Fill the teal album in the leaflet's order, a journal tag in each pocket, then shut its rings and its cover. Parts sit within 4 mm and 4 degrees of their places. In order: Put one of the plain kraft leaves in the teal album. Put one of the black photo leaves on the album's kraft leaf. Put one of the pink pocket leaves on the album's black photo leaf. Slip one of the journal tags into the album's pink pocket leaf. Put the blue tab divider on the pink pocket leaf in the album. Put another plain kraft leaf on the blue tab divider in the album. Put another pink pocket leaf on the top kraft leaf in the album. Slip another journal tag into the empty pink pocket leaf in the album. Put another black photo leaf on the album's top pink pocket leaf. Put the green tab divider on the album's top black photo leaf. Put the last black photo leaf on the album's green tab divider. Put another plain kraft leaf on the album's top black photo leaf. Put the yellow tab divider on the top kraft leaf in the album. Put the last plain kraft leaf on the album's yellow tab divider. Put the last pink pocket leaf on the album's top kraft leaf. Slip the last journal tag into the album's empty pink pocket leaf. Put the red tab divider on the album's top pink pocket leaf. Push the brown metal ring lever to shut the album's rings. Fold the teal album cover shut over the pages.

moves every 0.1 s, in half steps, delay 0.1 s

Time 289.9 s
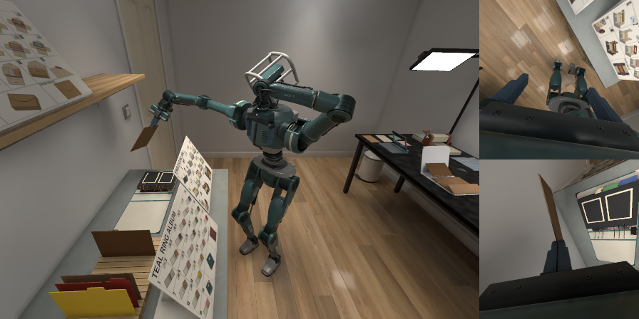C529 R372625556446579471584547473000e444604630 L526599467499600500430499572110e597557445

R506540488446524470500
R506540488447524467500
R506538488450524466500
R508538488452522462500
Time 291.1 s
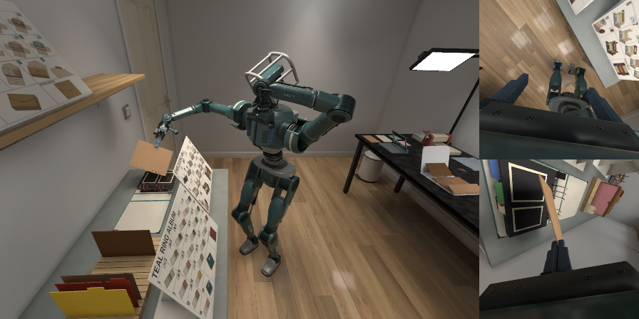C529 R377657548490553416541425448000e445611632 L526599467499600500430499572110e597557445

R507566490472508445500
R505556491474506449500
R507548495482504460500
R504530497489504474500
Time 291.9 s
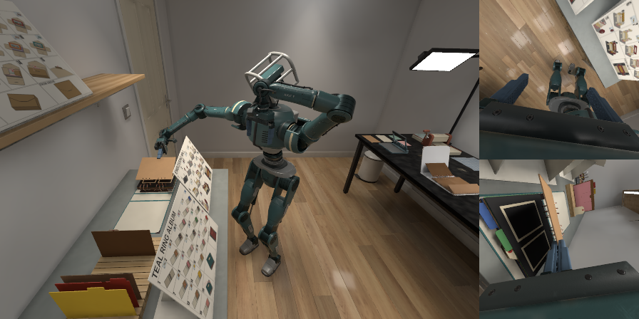C529 R378672546505536407502407464000e438616620 L526599467499600500430499572110e597557445

R501502498
R500508496
R501514494503500499500
R499516493
R501518494
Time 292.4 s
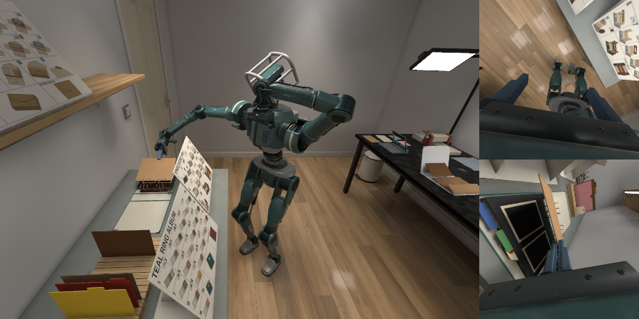C529 R378674545505537407502407463000e437617619 L526599467499600500430499572110e597557445

R500518496
R499518497
R499516497
R501518498
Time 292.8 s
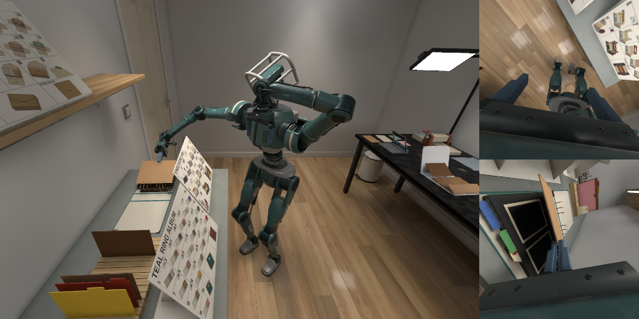C529 R378678544505537407502407463000e437619617 L526599467499600500430499572110e597557445

R500520500
R500516500
R500510500
R500506500
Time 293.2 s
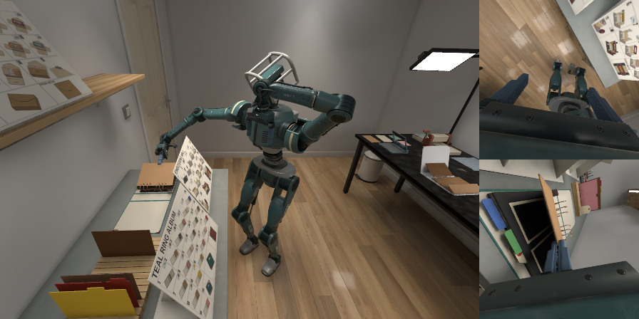C529 R378682544505537407502407463000e436621615 L526599467499600500430499572110e597557445

hold
hold
hold
R500498500500500500512
hold
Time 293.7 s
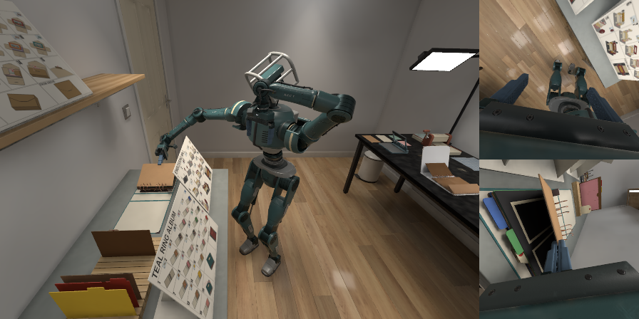C529 R378682544505537407502407463000e436621615 L526599467499600500430499572110e597557445

hold
hold
R499506502
R500512504504500500500
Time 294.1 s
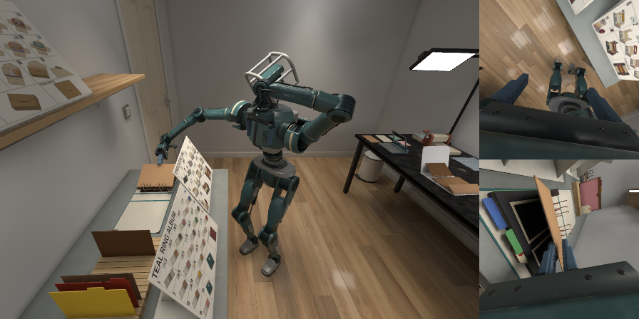C529 R378682544505537407502407463012e436621615 L526599467499600500430499572110e597557445

R500522504508500502500
R500532509511500501500
R500536518512500499500
R497528528511500501500
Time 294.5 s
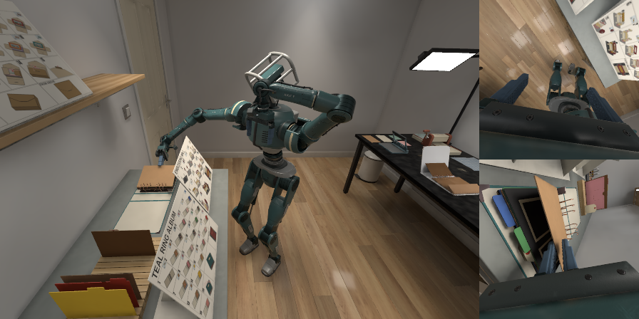C529 R378688546505543410502410457012e436623613 L526599467499600500430499572110e597557445

R499510533
R499490538
R499466533
R499442524502500501500
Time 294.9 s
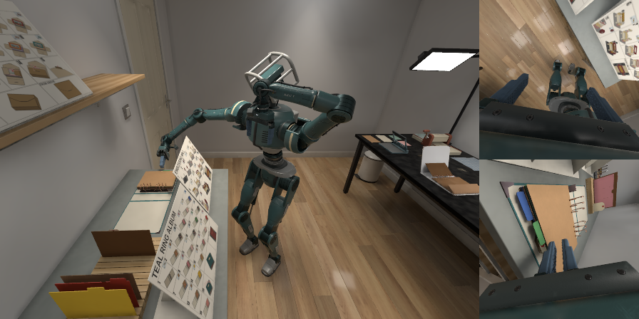C529 R378688553504546411503411454012e437621617 L526599467499600500430499572110e597557445

R501430521504496504500
R503428521508490515500
R503436529513482527500
R504444540519474539500
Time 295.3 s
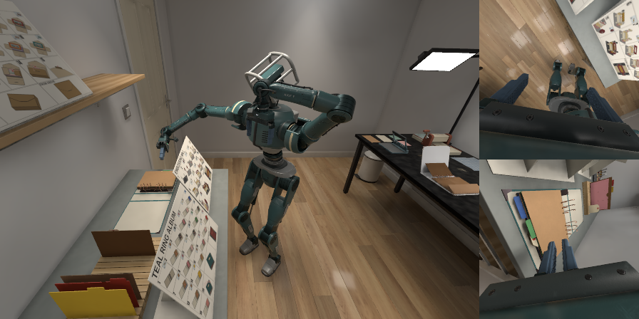C529 R378674558504551414512414450012e442613626 L526599467499600500430499572110e597557445

R504450549522468545500
R504452554524464546500
R505456552525462544500
R505456552525458544500
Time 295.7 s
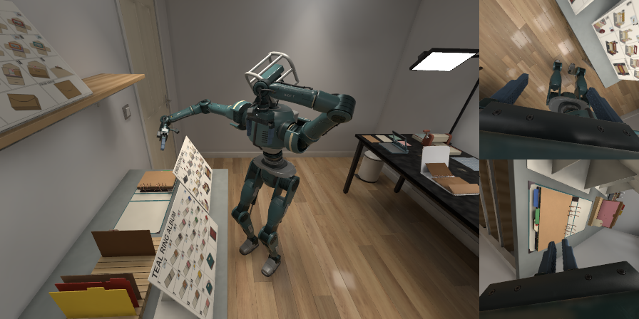C529 R379663569504566425551434445012e447610634 L526599467499600500430499572110e597557445

R504454554526456542500
R504454554526456538500
R506454555525454535500
R504454554526450533500
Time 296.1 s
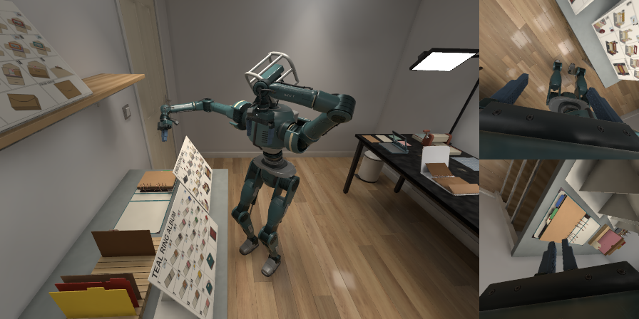C529 R380653580504580440583464457012e450610637 L526599467499600500430499572110e597557445

R504454554525450531500
R504456549524452528500
R503464542520460522500
R503474530515470514500
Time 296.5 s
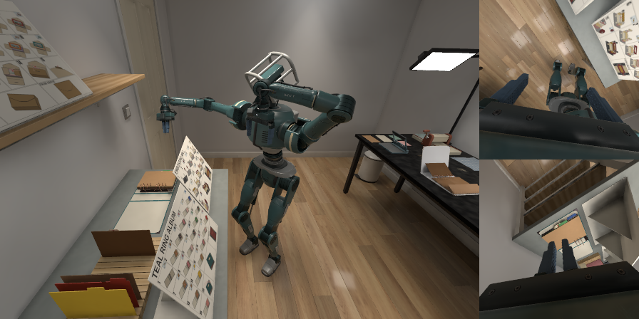C529 R381643592502590457599491486012e450609637 L526599467499600500430499572110e597557445

R501484516509482509500
hold
hold
R500502500
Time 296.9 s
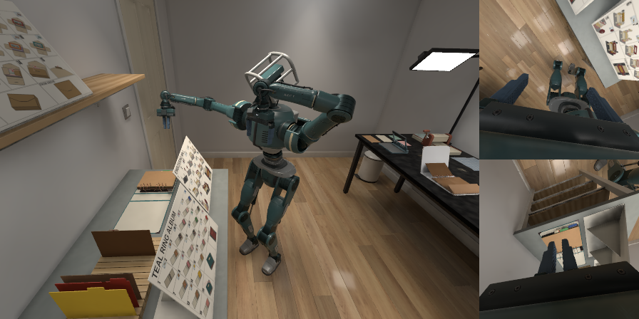C529 R381640595501593462600497497012e450608637 L526599467499600500430499572110e597557445

hold
hold
B501501501
B505504508
B513511522
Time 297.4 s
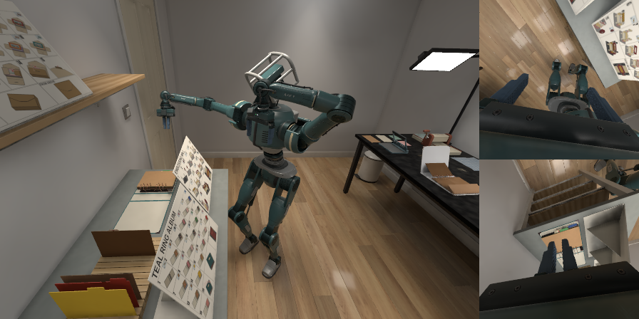C529 R381640593502593462600497497012e449608635 L526598467499600500430500571110e598557444

B523519538
B531526552
B537530561
B540534567
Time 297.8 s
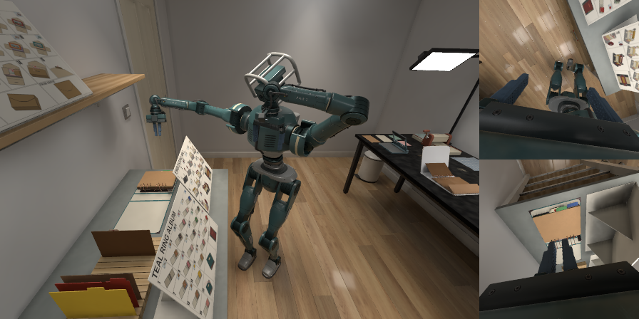C529 R375640551507593463599497512012e437608603 L537599447499600500420500560110e611557435

B541536570
B539535568
B536531561
B530525552
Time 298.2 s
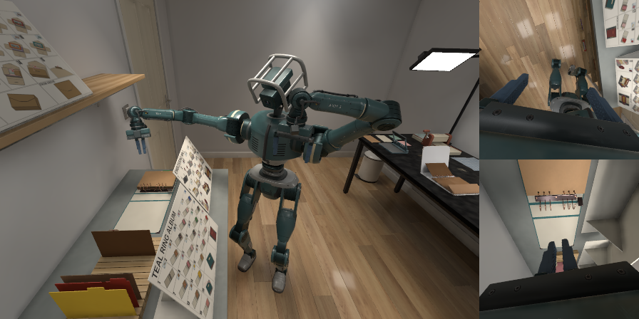C529 R377640492515593466595497531012e427608555 L558599423499600500410499543110e632557426

B523519540
B514512525
B507505511
B507502510
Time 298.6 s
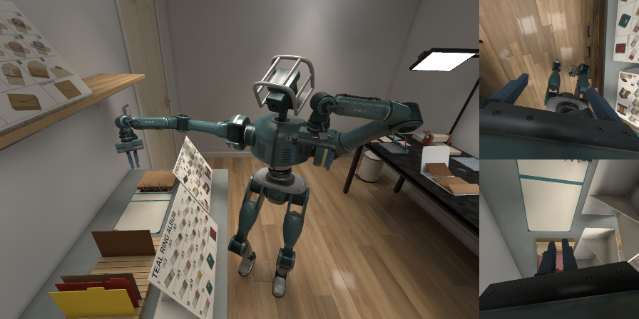C529 R382640468517593467592497539012e426608535 L567599414499600500406499535110e641557424

B517503523
B530507540
B541511554
B548514563
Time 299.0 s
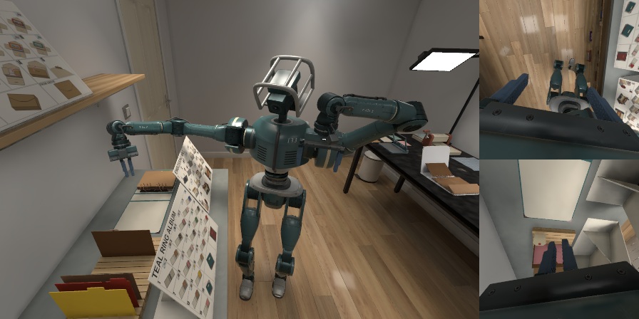C529 R385640438521593468587497549012e422608510 L575599405499600499403500525110e647557422

B553515569
B553515570
B550515568
B545513561
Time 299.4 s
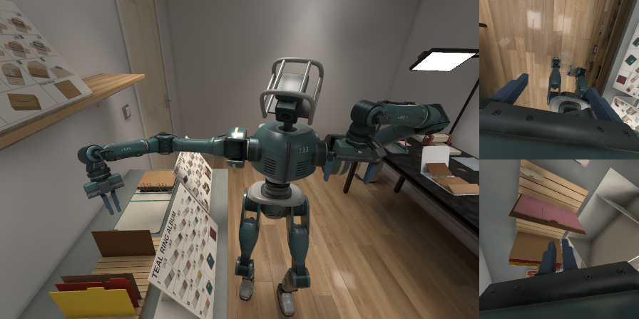C529 R401641380527593474575497566012e422608458 L593599387499600500400499505110e661557419

B537510550
B527507537
B515504521
hold
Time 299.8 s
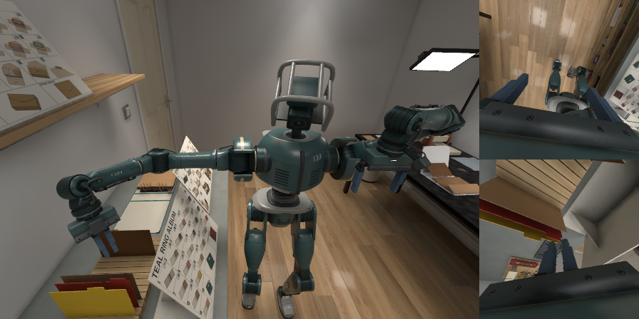C529 R415640350530593478567497574012e427608430 L606599378499600500400499493110e669557419

hold
hold
hold
hold
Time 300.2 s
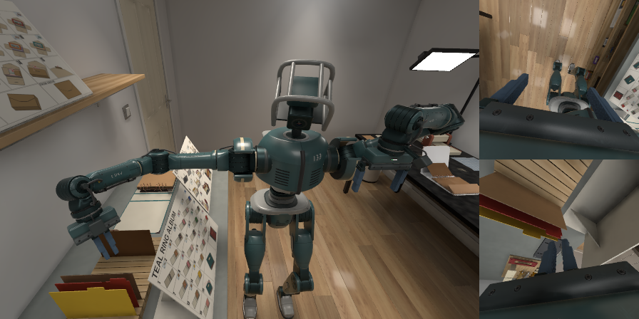C529 R415640351530593477567497574012e427608431 L605598379500600499400499493110e669557419

hold
hold
hold
hold
E494500
